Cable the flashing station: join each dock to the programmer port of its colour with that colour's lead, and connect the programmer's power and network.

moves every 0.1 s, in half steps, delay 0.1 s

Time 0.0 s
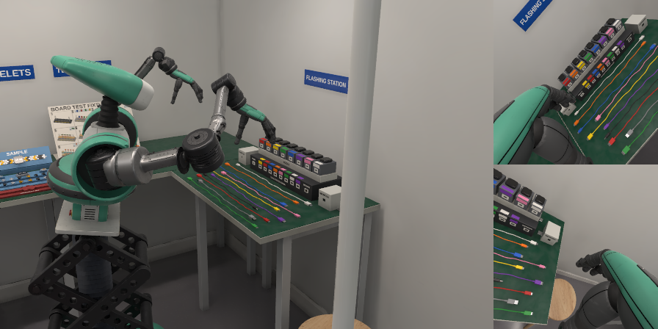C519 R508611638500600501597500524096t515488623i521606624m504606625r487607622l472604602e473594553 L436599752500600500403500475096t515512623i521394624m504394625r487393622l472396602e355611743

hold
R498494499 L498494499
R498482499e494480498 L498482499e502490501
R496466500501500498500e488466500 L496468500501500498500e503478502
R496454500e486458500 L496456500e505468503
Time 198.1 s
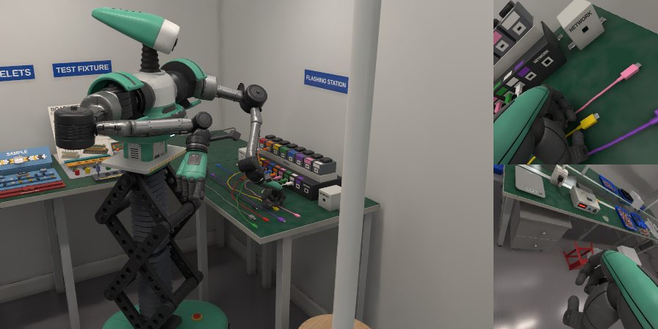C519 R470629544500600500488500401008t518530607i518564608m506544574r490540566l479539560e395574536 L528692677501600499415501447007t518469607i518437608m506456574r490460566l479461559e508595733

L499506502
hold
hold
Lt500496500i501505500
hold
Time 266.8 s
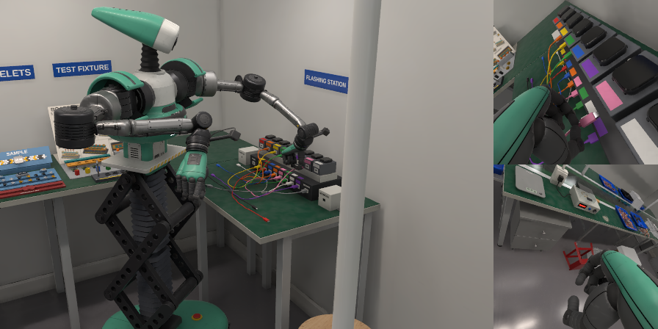C519 R470629544500600500488500401008t518530607i518564608m506544574r490540566l479539560e395574536 L553664711506600503551499414000t517460607i519447609m507455563r489457557l478458552e507584741

hold
hold
hold
hold
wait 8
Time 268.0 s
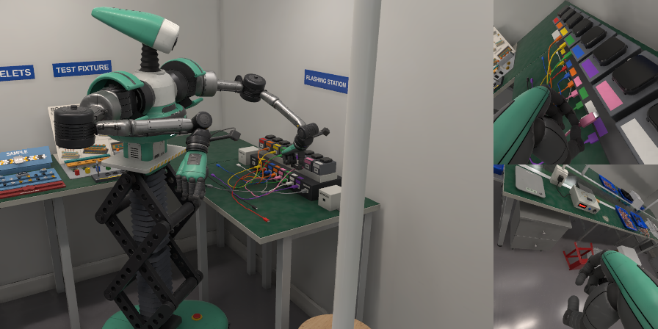C519 R470629544500600500488500401008t518530607i518564608m506544574r490540566l479539560e395574536 L553664711506600503551499414000t517460607i519447609m507455563r489457557l478458552e507584741

hold
hold
hold
hold
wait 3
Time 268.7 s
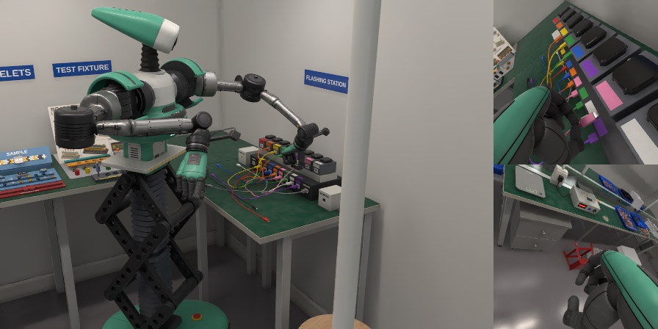C519 R470629544500600500488500401008t518530607i518564608m506544574r490540566l479539560e395574536 L553664711506600503551499414000t517460607i519447609m507455563r489457557l478458552e507584741

hold
hold
hold
hold
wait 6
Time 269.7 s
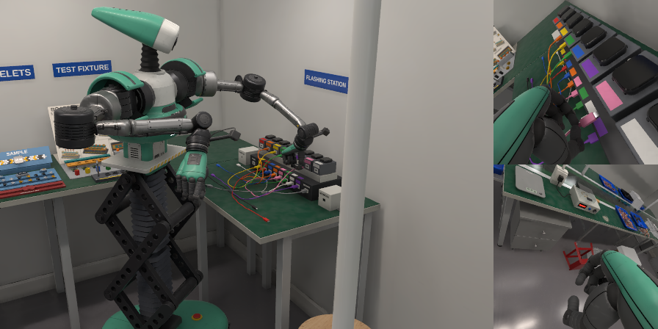C519 R470629544500600500488500401008t518530607i518564608m506544574r490540566l479539560e395574536 L553664711506600503551499414000t517460607i519447609m507455563r489457557l478458552e507584741

hold
hold
hold
hold
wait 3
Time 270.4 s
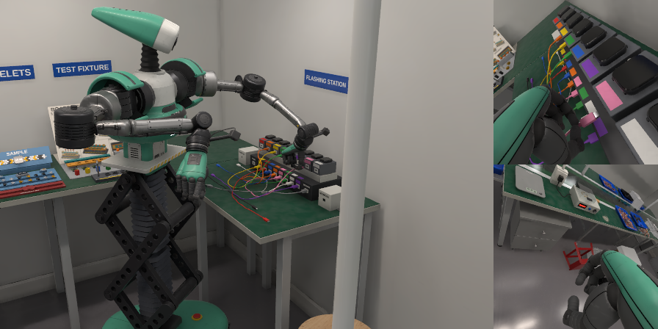C519 R470629544500600500488500401008t518530607i518564608m506544574r490540566l479539560e395574536 L553664711506600503551499414000t517460607i519447609m507455563r489457557l478458552e507584741

hold
hold
hold
hold
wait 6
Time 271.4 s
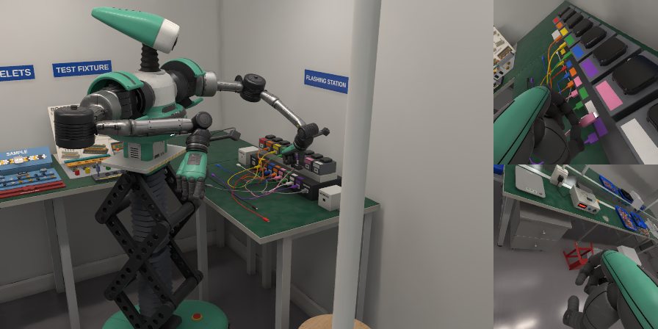C519 R470629544500600500488500401008t518530607i518564608m506544574r490540566l479539560e395574536 L553664711506600503551499414000t517460607i519447609m507455563r489457557l478458552e507584741

Lt505476482i506522481r500499499l500500499
hold
hold
hold
hold
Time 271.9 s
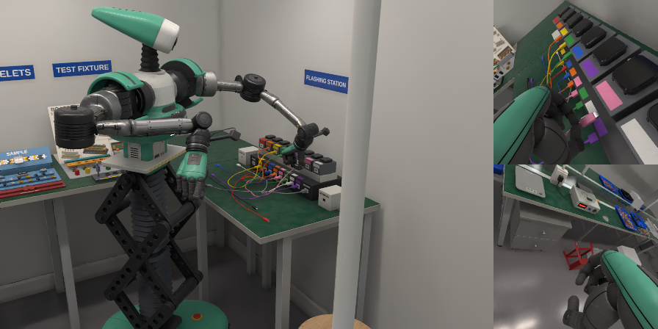C519 R470629544500600500488500401008t518530607i518564608m506544574r490540566l479539560e395574536 L553664711506600503551499414000t517460607i519447609m507455563r490457556l478458551e507584741

hold
hold
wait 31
L503498502497500498500
L507498504492500497500
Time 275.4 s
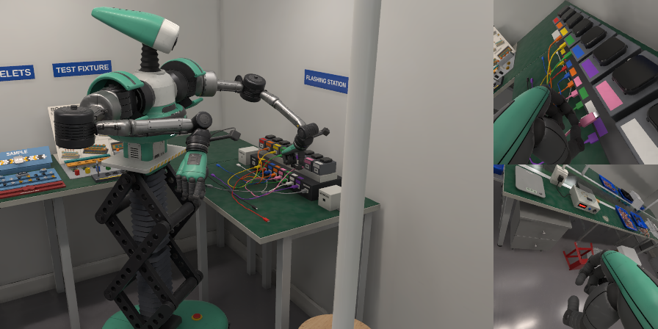C519 R470629544500600500488500401008t518530607i518564608m506544574r490540566l479539560e395574536 L553664711506600503551499414000t517460607i519447609m507455563r490457556l478458551e507584741

L510498507491500496500
L512498508
L512498508497500498500
L513498506
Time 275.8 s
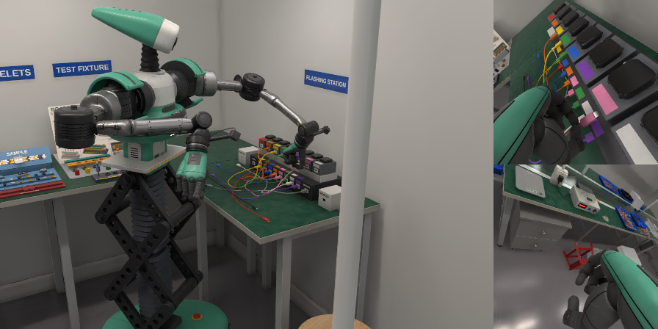C519 R470629544500600500488500401008t518530607i518564608m506544574r490540566l479539560e395574536 L555663712508600498551494414000t517460607i519447609m507455563r490457556l478458551e506584743

L511500505
L508500505
L510500507
L513500509
